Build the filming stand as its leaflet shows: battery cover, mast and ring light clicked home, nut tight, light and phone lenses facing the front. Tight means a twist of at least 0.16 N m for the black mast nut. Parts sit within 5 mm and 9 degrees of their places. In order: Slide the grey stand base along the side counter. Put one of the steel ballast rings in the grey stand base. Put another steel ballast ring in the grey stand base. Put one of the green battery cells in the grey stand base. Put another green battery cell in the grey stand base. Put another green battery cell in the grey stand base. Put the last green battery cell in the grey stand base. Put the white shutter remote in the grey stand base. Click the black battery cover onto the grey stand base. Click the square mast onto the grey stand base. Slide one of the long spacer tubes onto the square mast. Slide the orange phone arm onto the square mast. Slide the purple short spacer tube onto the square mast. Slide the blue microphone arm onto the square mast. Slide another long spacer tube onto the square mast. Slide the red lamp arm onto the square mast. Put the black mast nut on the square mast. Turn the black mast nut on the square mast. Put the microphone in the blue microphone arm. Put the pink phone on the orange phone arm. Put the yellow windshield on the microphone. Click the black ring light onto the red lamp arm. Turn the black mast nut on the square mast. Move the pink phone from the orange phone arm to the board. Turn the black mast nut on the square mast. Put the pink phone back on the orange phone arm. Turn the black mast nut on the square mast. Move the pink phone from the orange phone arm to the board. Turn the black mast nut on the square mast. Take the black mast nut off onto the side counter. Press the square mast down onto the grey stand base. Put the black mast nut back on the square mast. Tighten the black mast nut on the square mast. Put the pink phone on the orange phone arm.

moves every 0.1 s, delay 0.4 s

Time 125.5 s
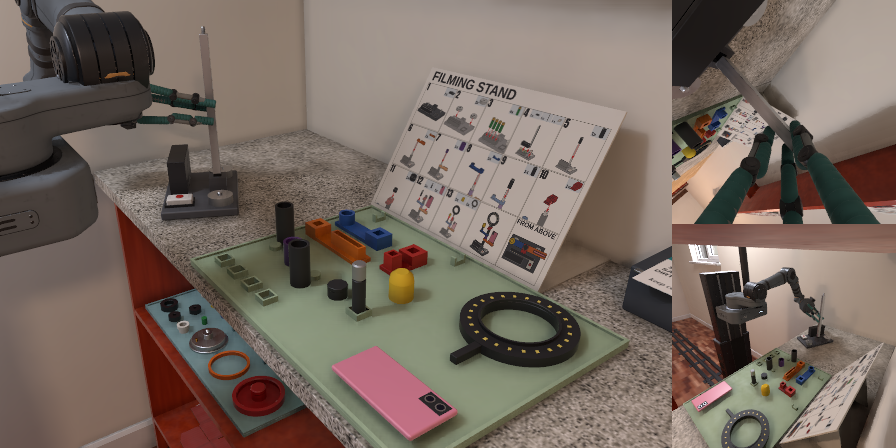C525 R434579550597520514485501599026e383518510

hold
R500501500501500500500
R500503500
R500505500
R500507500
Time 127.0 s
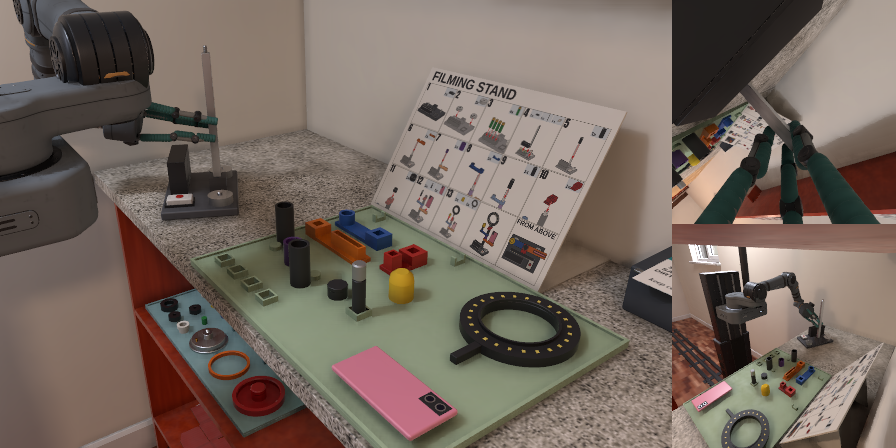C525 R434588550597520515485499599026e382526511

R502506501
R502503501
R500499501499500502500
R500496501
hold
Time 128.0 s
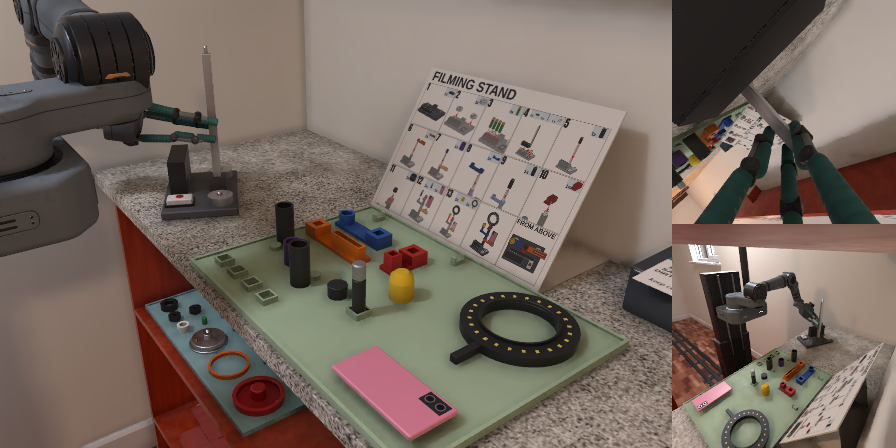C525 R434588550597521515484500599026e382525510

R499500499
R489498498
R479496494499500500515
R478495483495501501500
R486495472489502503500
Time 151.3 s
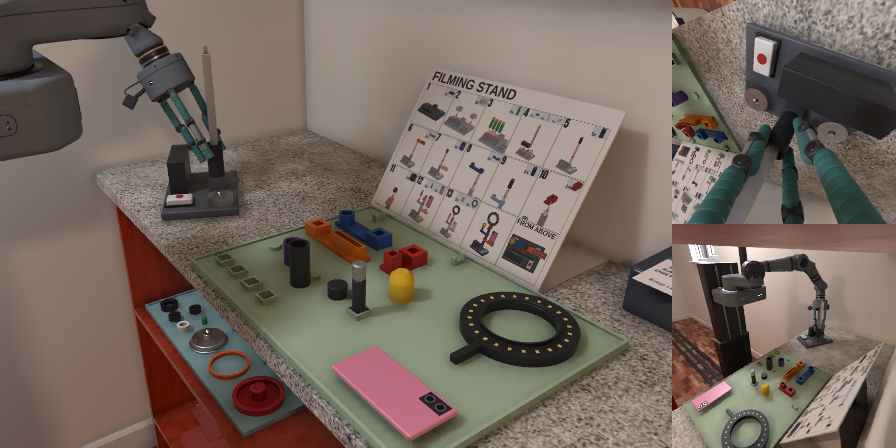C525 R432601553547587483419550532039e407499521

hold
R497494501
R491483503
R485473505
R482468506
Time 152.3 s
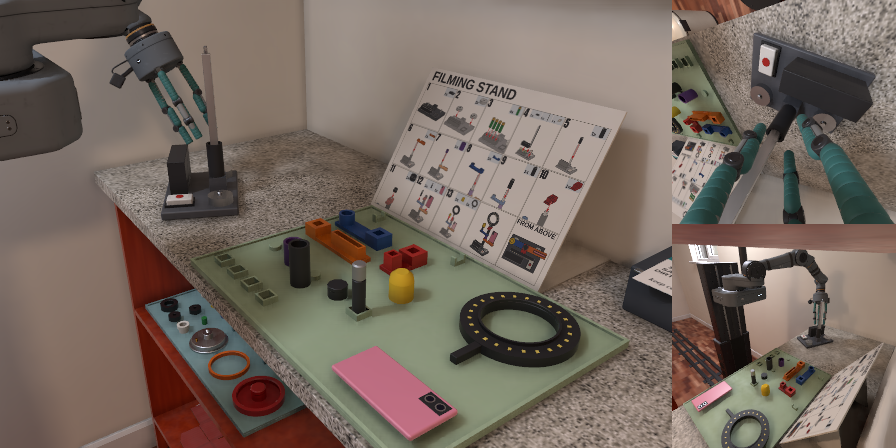C525 R423584554546587484418549531049e403489520

R517493442501502507500
R526503444501502507500
R532509447502502508500
R537512450502502508500
R541515454502501509500
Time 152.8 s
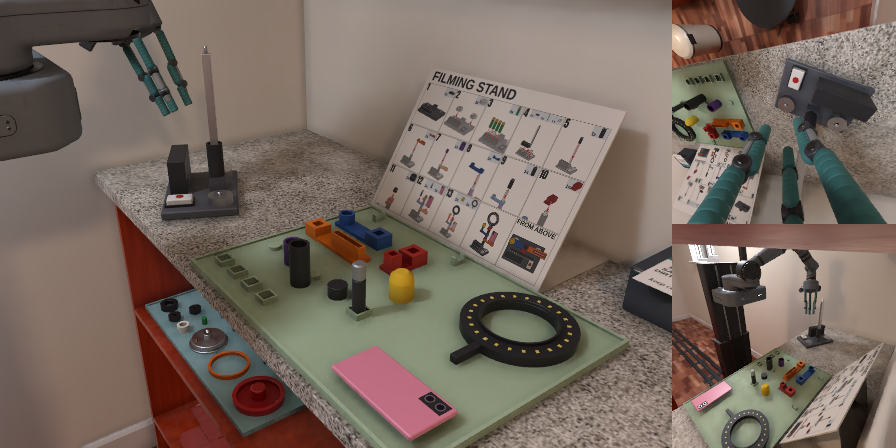C525 R424572529536592488414538535039e410467499

R543517459502501509500
R546518463502502509500
R549519467503502508500e542504475
R551521470503502508500e544509479
R552522473503501508500
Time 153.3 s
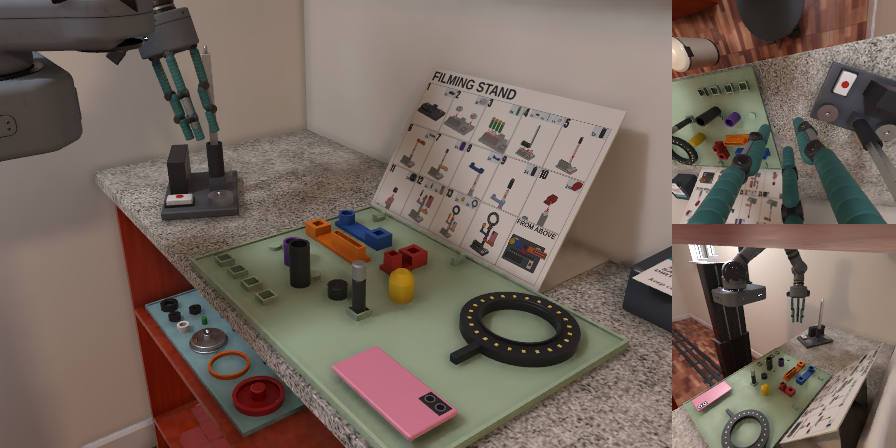C525 R443579506523597492411525538039e429460478

R553522477503501507500
R554523482502501506500
R555525485502501506500
R553527488502500505500
R549528491502500503500
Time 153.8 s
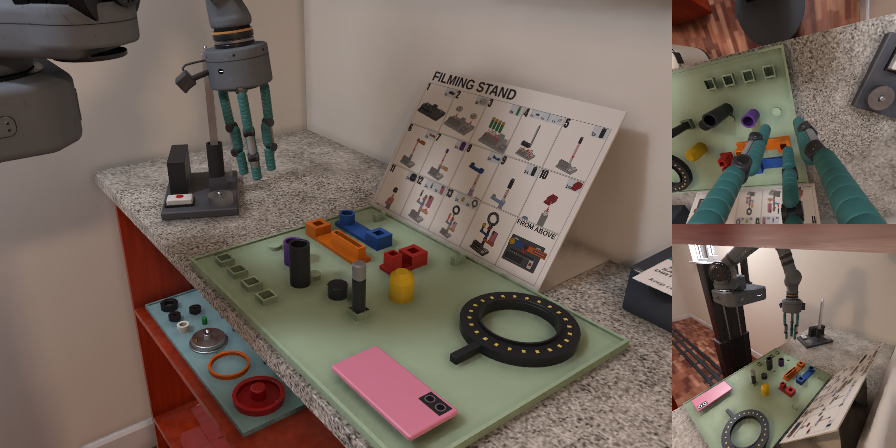C525 R473592490507600497409508542039e454464469

R538528495502500502500
R522525499
R509518501
R502508501
hold
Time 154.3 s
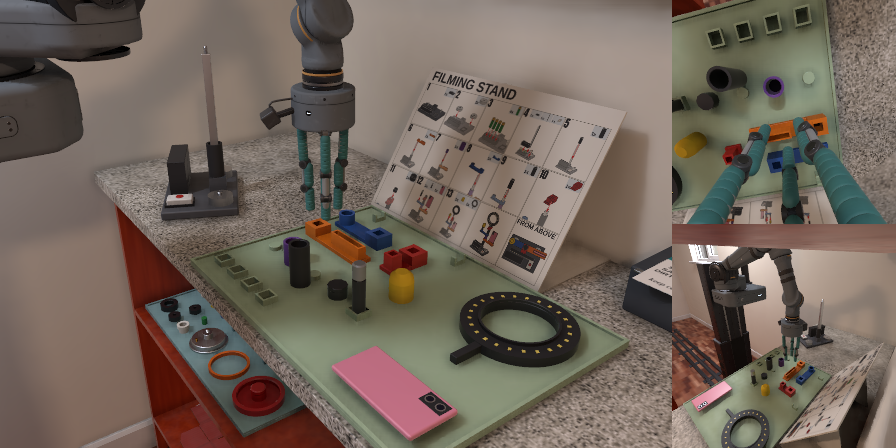C525 R496605485498600500410498543039e479479465

hold
hold
R500504501
R500509501499500499500
R500515501
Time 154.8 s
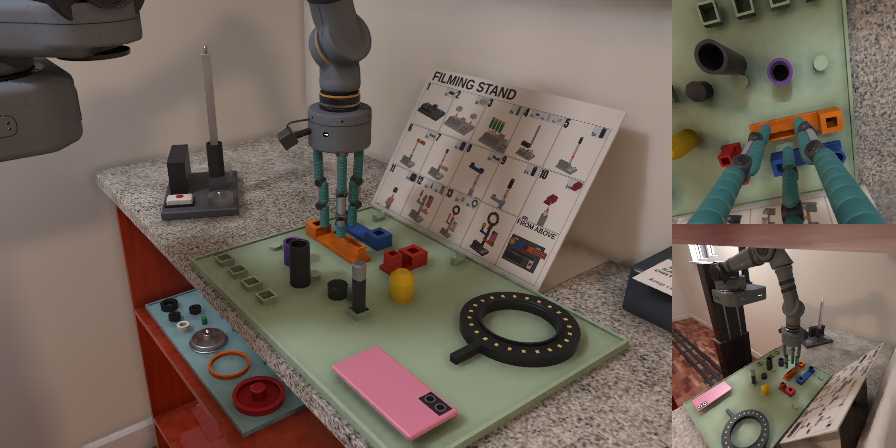C525 R499610485499600501409499542039e481483466

R500518501
R500515500e500514499
R500509500e499510498
R500504499e500504499
Re500501499
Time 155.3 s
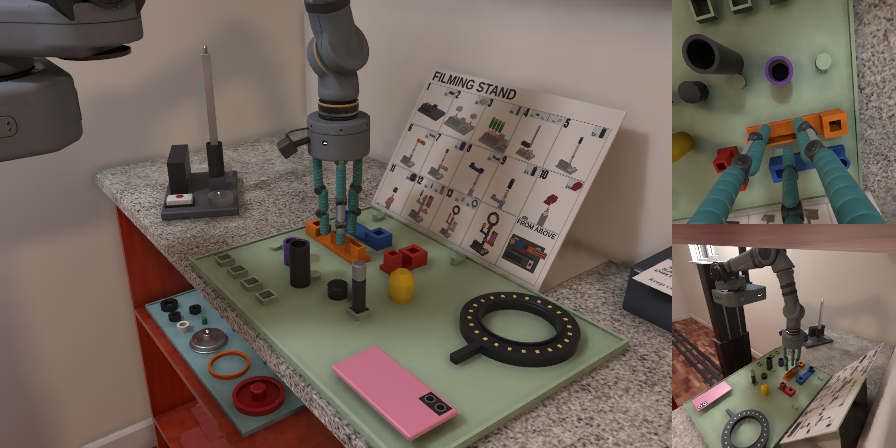C525 R499616485500600500409500542039e482488468

hold
R500500500500500500478
R500500500
hold
hold
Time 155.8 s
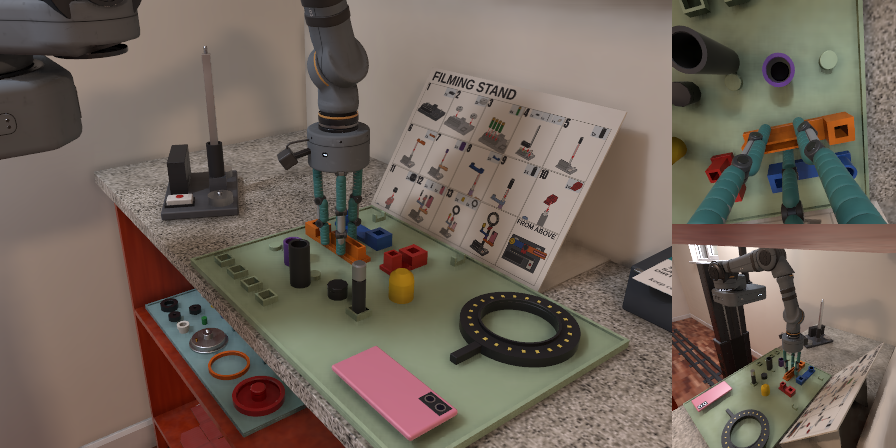C525 R499618485500600500409500542039e482491467

hold
hold
hold
R500496500
R500491500
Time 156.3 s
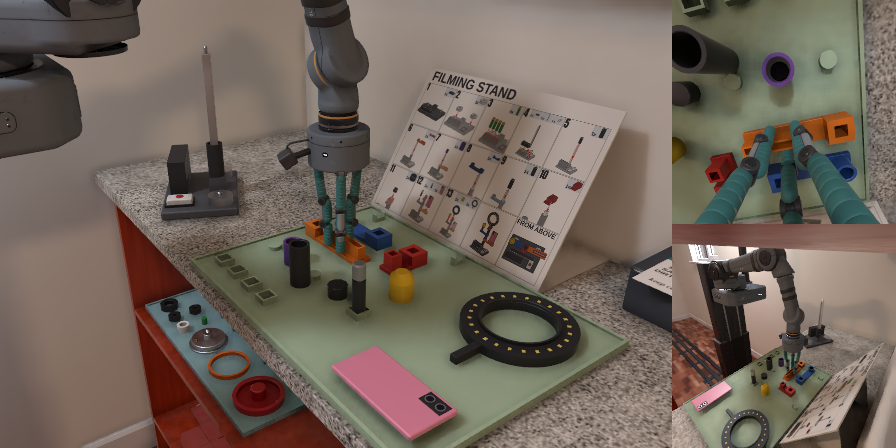C525 R499618485500600500409500542025e482491467

R500485500
R500482500
R500483500
R500488500
R500494500
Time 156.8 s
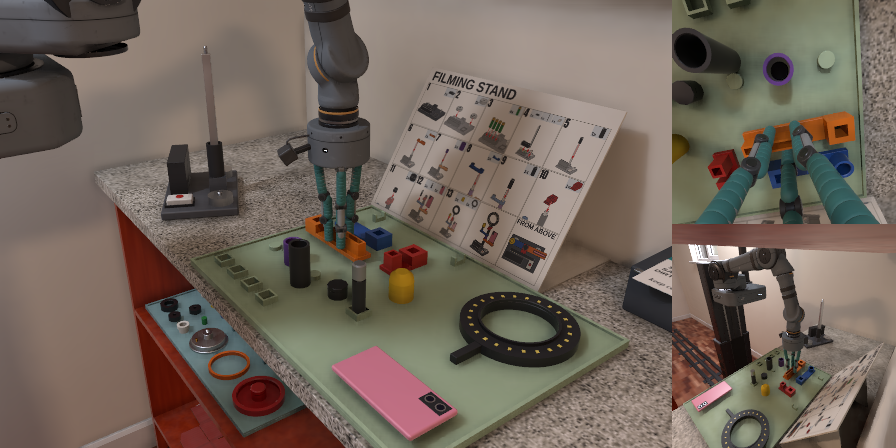C525 R499615485500600500409500542025e481488467

hold
hold
R499486501
R496471503500501500500
R489459507500503500500
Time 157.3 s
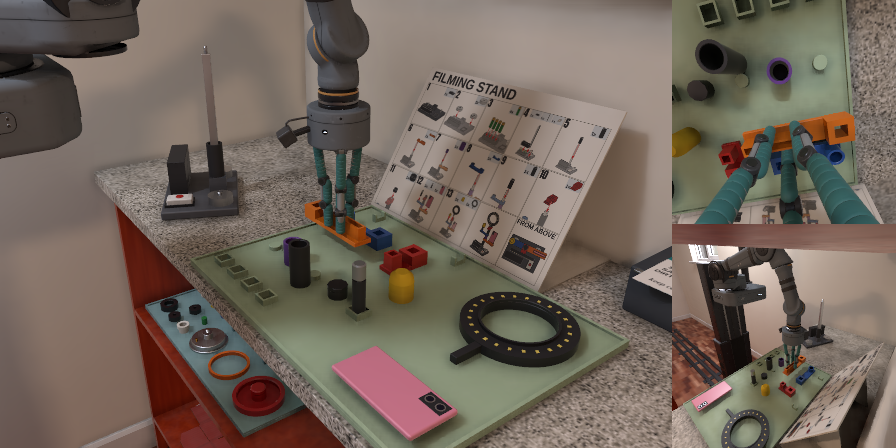C525 R499609485500600500409500542025e480483466

R483452512500505500500
R477450518500506501500
R472451522499507501500
R468454525499508501500
R466456527499508501500
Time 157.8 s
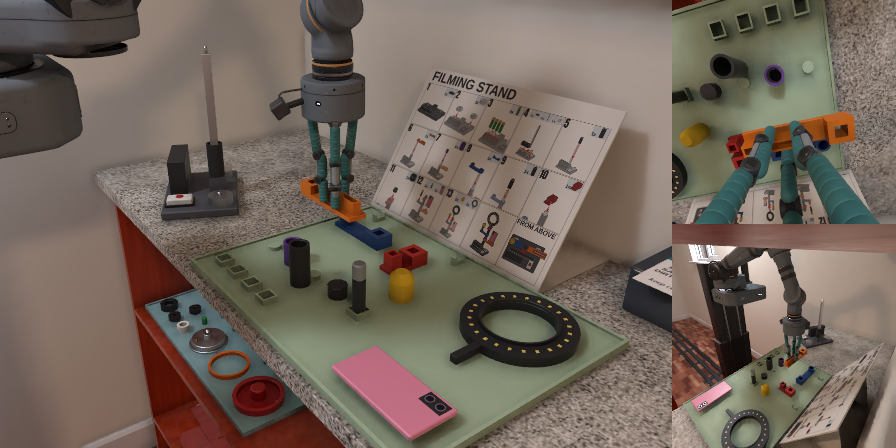C525 R495593488501600501411500546025e473470463

R464458527499509501500
R463459529500509500500
R462460530500509500500
R461462530499509501500
R461464531499509501500
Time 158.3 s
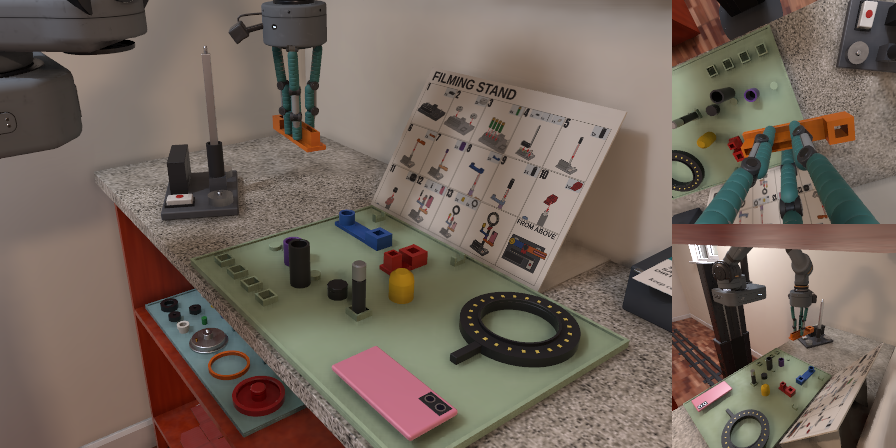C525 R476566503500600500420500560025e458454464

R460465532500508500500
R459467532500508500500
R458470532500507500500e479499515
R459477531500506501500e481502518
R463486529500504501500e483504520
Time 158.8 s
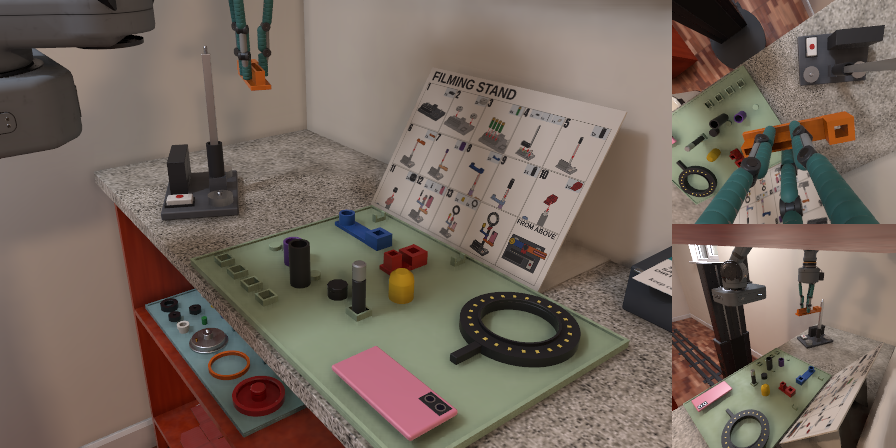C525 R455546519500600499430501572025e444446468

R475501521500502500500e489506517
R486513511500501500500
R495511503
hold
hold
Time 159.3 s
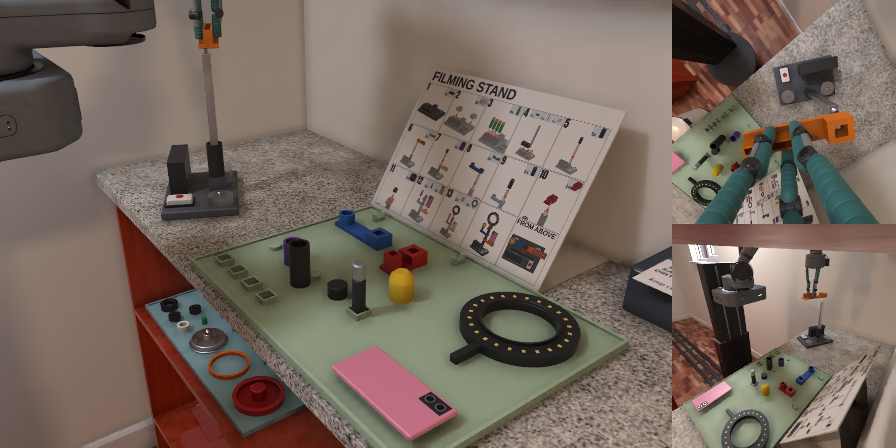C525 R438538532500600498436501577025e434447477

hold
R500506500
R500512500
R501514499
R501513500
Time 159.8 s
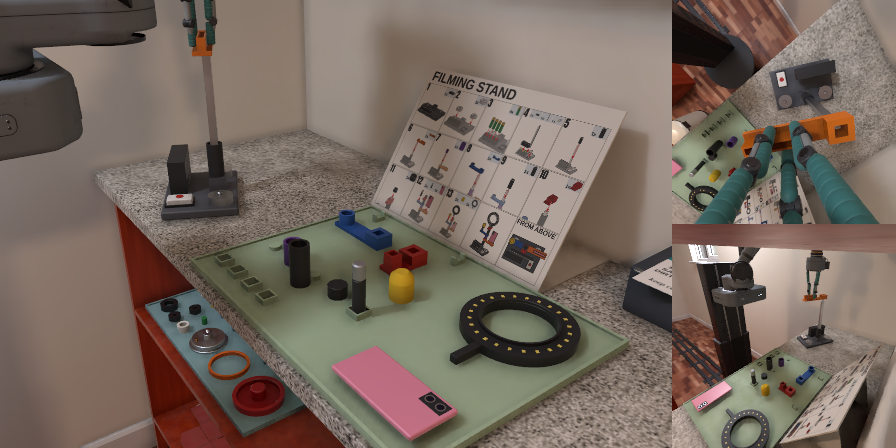C525 R436541533499600499437500578025e434448478

R500514500
R500517500
R500525500
R500534500
R500542500
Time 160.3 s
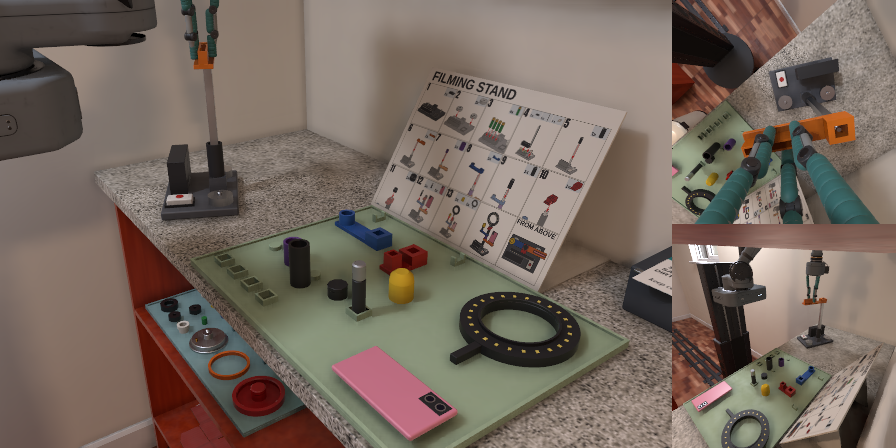C525 R436548533500600499437501578025e434450480

R500545500
R500545500
R500544500
R500541500
R500537500
